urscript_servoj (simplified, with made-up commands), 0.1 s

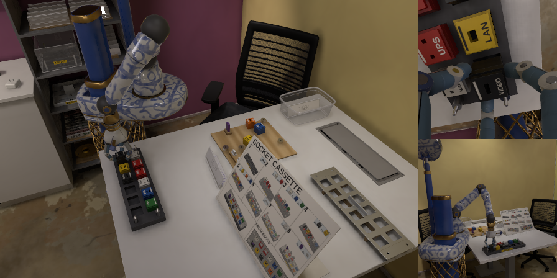R joints 50 48 -52 131 72 39 35, 33 -336 66, 1 0 -100, -97 22 -2, 42, tips 0 -30 146, 26 14 146, -24 14 146. Torso joints 524. Base. Camera 578 -1227 962, -15 75 -64, 98 18 -2
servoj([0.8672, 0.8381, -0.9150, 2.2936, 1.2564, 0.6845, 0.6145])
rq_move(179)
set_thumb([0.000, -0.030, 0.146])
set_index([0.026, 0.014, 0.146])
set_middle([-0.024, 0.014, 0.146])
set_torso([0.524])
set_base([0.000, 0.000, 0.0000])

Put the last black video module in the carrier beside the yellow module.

servoj([0.8879, 0.8473, -0.8956, 2.2898, 1.2784, 0.6838, 0.5922])
rq_move(205)
set_thumb([0.000, -0.017, 0.142])
set_index([0.012, 0.004, 0.140])
set_middle([-0.011, 0.005, 0.140])
set_base([0.000, 0.000, 0.0001])
